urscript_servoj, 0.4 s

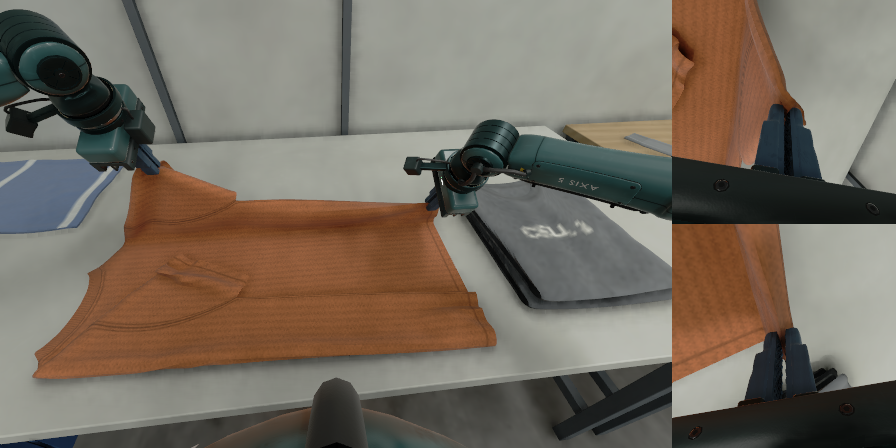R joints 87 45 -93 95 -115 64 -39, 594 -199 891, 51 7 -86, 85 9 51, 5. L joints 106 60 -94 102 78 -80 -41, 545 313 1009, 46 7 -89, 88 9 46, 3. Torso joints 332. Base. Head 0 42. Camera 113 0 1266, 74 0 -67, 0 -100 0
servoj([1.5264, 0.7796, -1.6268, 1.6659, -2.0149, 1.1085, -0.6800]) # right
rq_move(243) # right
servoj([1.8434, 1.0394, -1.6464, 1.7813, 1.3640, -1.3961, -0.7118]) # left
rq_move(248) # left
set_torso([0.332])
set_base([0.000, 0.000, 0.0000])
set_head([0.0015, 0.7342])

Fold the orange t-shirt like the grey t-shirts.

servoj([1.5281, 0.8044, -1.6264, 1.6086, -2.0075, 1.1041, -0.6995]) # right
rq_move(238) # right
servoj([1.8230, 0.8820, -1.6526, 1.5985, 1.3834, -1.3443, -0.7931]) # left
rq_move(252) # left
set_base([-0.024, -0.006, 0.0582])
set_head([0.0015, 0.7355])
